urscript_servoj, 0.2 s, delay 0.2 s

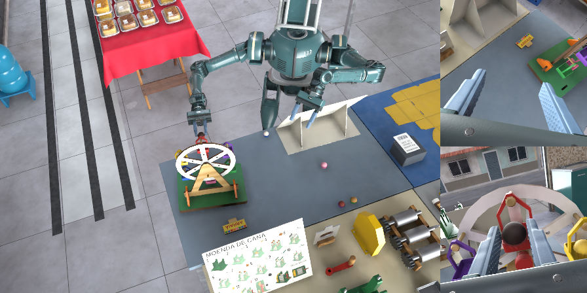R joints 56 66 -44 90 -100 15 -4, 657 -381 347, 95 30 -2, 30 -95 1, 32. L joints 112 27 -82 82 -97 69 32, 608 51 424, 65 -34 -68, -46 -89 0, 68. Torso joints 335. Base. Camera 1666 20 1631, -58 -18 -79, -19 98 -9
servoj([0.9759, 1.1556, -0.7705, 1.5640, -1.7508, 0.2574, -0.0643]) # right
rq_move(180) # right
servoj([1.9538, 0.4773, -1.4381, 1.4348, -1.6870, 1.1995, 0.5633]) # left
rq_move(98) # left
set_torso([0.335])
set_base([0.000, 0.000, 0.0000])

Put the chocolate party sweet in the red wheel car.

servoj([1.0358, 1.0470, -0.7864, 1.4508, -1.7591, 0.2940, -0.1110]) # right
rq_move(183) # right
set_base([0.000, 0.000, -0.0004])
